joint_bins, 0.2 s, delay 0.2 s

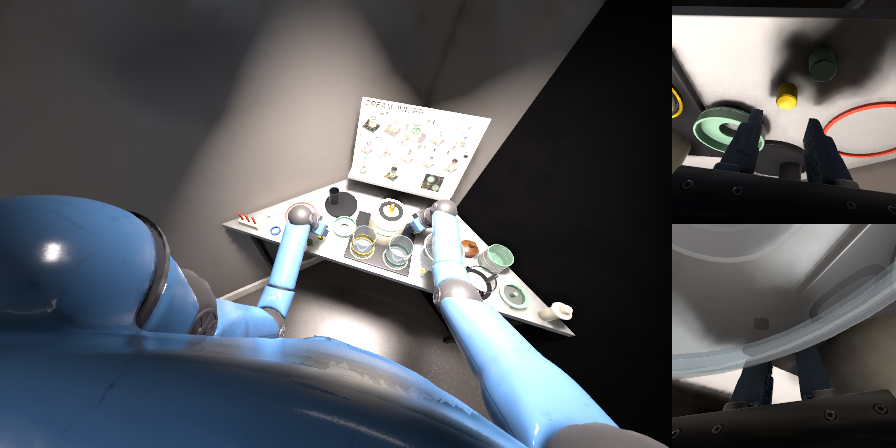R joints -5 35 51 14 -72 -48, 676 -115 829, 21 25 -94, -76 65 0, 27. L joints 6 2 104 7 -83 -16, 530 236 862, 40 -7 -91, 18 98 0, 44. Torso joints 712. Base. Camera 94 23 1626, 53 18 -83, 32 -95 0

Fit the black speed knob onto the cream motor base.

128 131 120 129 132 127 0 128 129 127 128 128 128 118 128 128 128 128
